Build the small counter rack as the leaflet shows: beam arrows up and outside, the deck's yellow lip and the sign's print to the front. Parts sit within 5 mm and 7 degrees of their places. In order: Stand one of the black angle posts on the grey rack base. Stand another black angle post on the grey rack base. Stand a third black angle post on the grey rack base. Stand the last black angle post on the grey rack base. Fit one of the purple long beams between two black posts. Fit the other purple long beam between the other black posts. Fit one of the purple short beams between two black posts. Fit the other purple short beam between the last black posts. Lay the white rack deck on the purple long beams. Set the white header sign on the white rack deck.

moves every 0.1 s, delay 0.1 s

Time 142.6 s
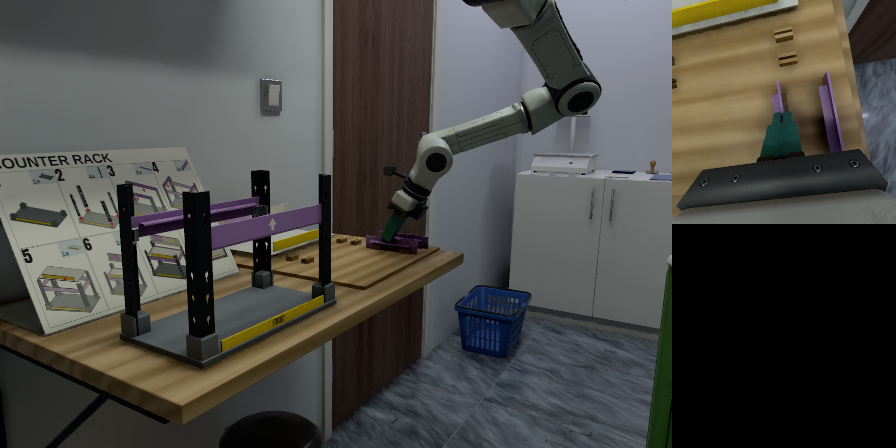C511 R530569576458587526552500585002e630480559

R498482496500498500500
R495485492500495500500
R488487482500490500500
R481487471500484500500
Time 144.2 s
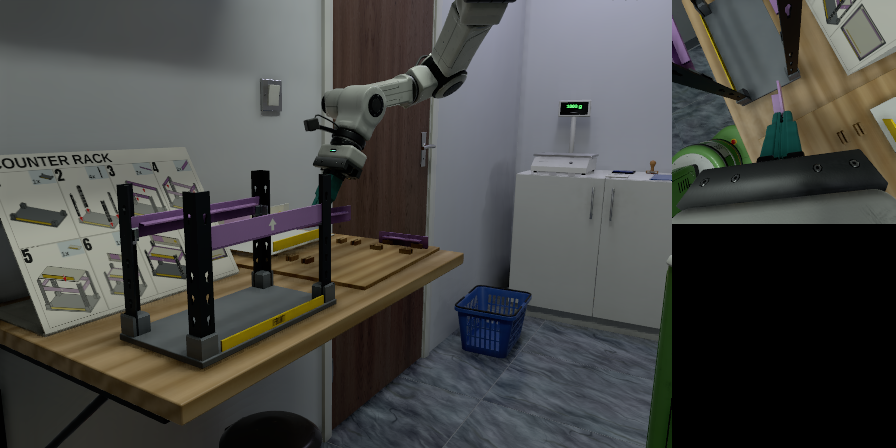C511 R490541509465588467431500573002e564470593

R471478447500470501500
R471479448499469501500
R471479449500469500500
R471480449500470500500
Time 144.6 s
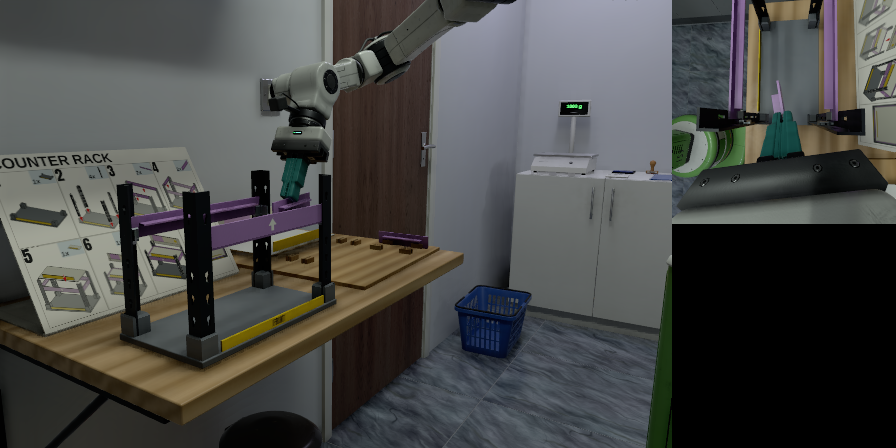C511 R477532487483587455406500535002e529463586

R472481449500470500500
R472483450500470500500
R472485450501469500500
R472487451501469501500
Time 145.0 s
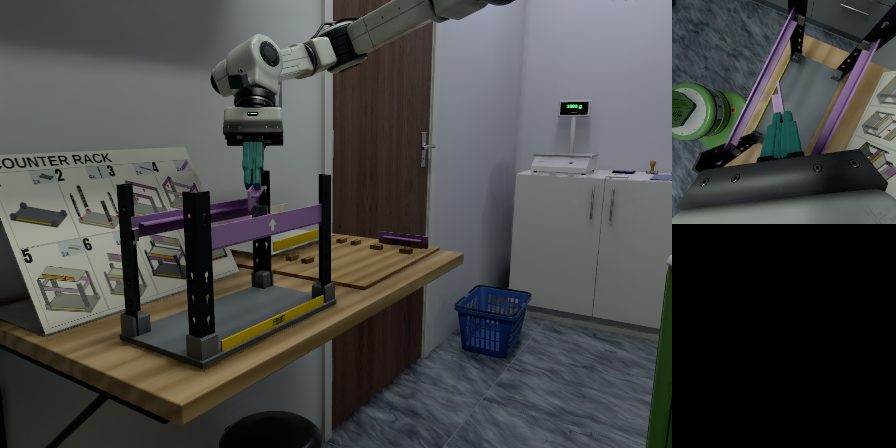C511 R464525466505588453400501490002e502458568

R473489453500470501500
R474493455500470501500
R476497457500470501500
R478500461500470500500
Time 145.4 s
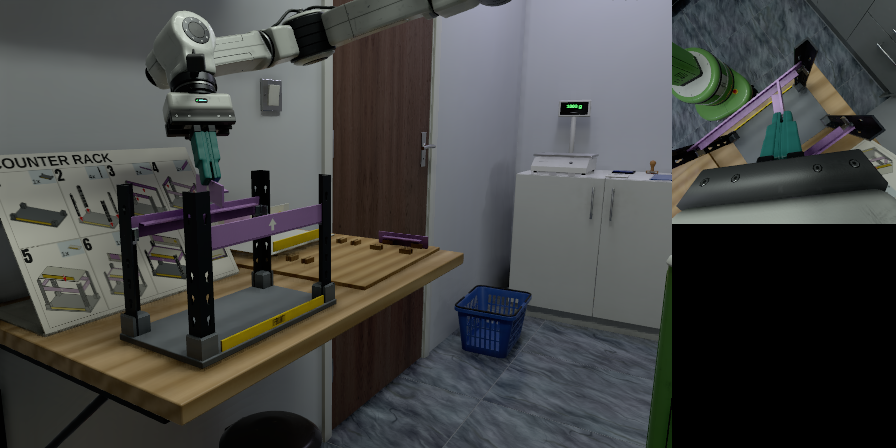C511 R451521443528588462418501443002e482457533

R483505471499473500500
R489510481498478499500
R494511491498485499500
R498508497499491500500
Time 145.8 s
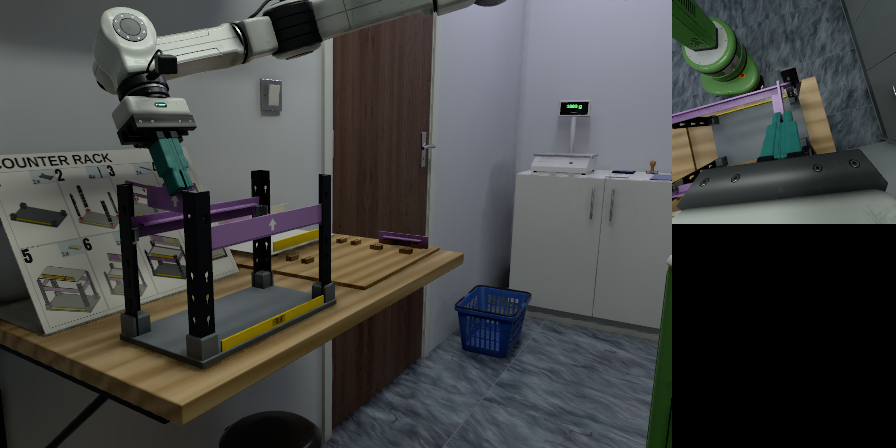C511 R446524434540587470440500420002e479458513

R500503500500496500500
R500501501
hold
hold
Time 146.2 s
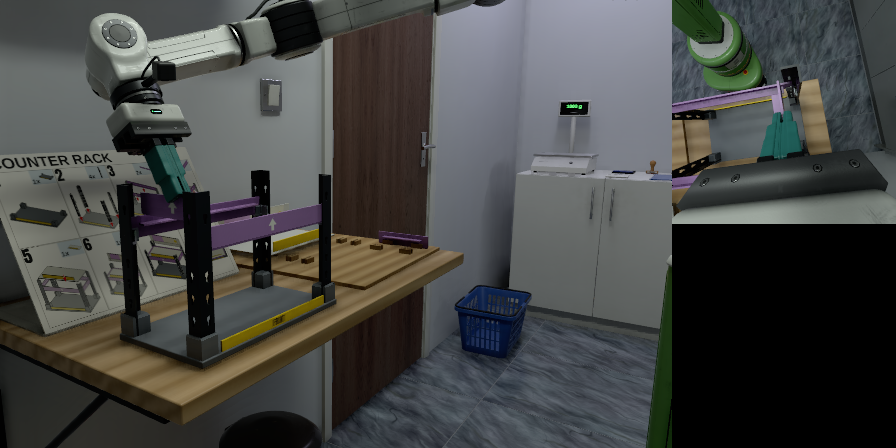C511 R446525434542587472444500417002e479458507

hold
R499500499
R498500497
R498500495
R498501495
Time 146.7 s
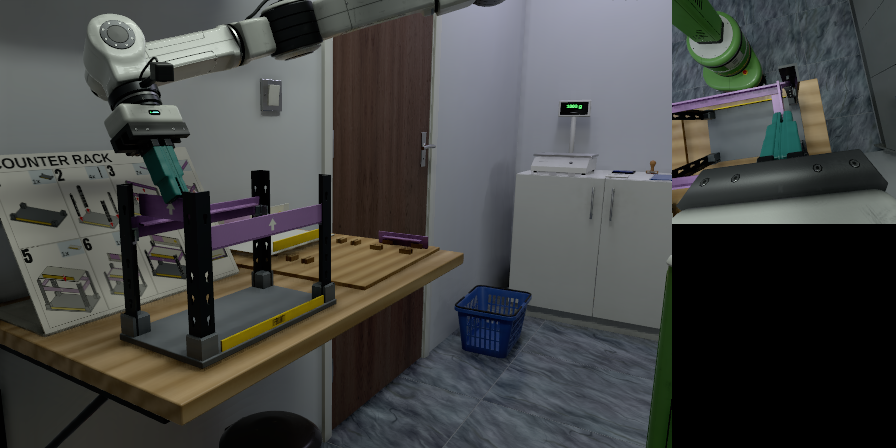C511 R445526433542587472444500417002e479459506

R497501496
R497501496
R497501495
R498501495
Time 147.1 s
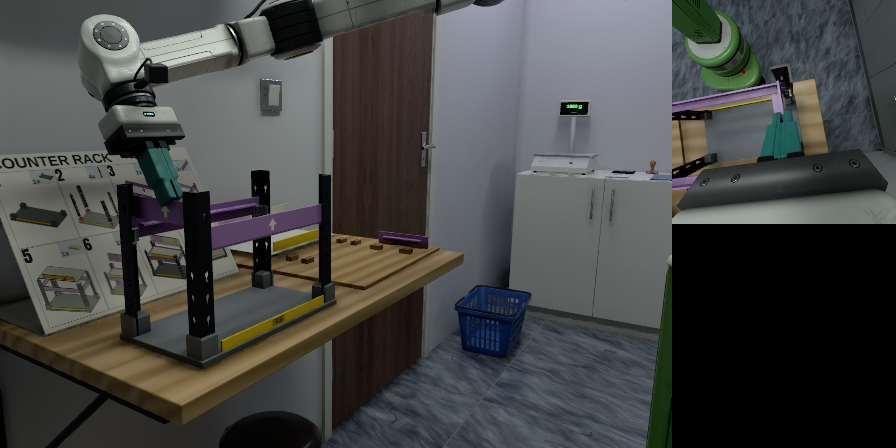C511 R444526431542587472444500417002e479459503

R498501496
R497501496
R497501495
R497500495
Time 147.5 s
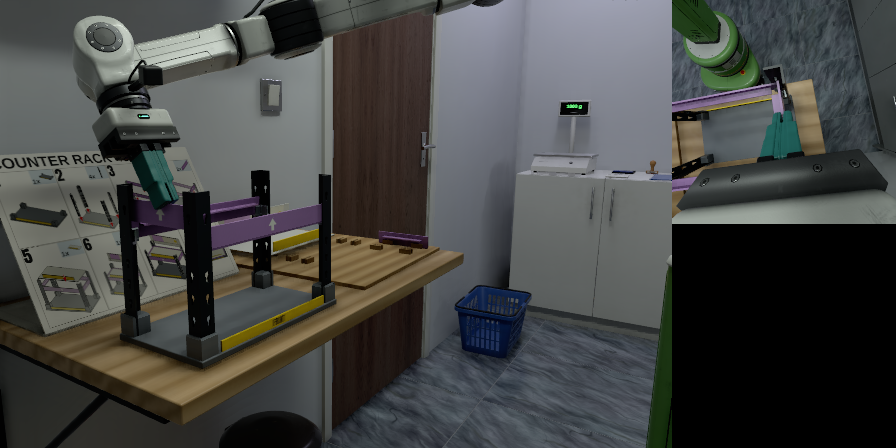C511 R443527429542587472444500417002e480459498

R498501496
R499503498
R500505500
R500505500
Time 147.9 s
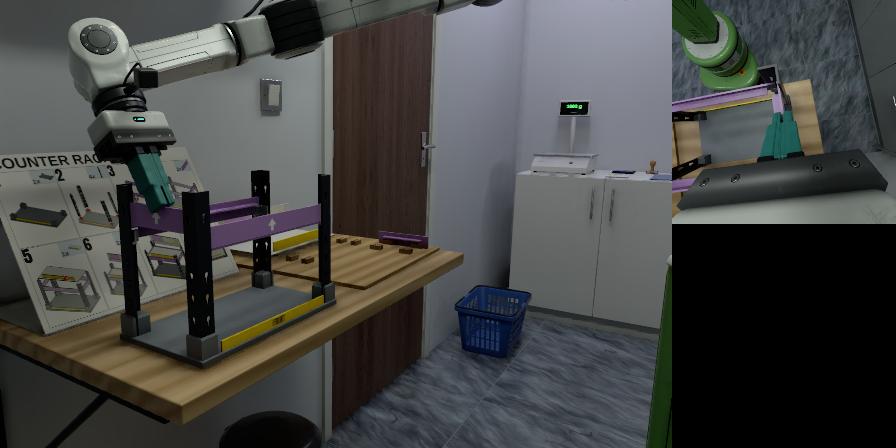C511 R442529428542587472444500417002e480460495

R500505499
R500505499
R500505500
R500504501
